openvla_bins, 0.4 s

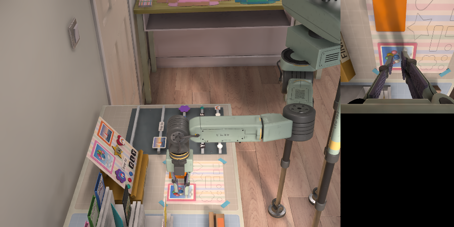R 37 245 1355, 5 80 60, 100 -1 -8, 19. Base. Camera 1031, -6 -80 -60

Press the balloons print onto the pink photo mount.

128 131 130 128 128 128 41 128 128 128
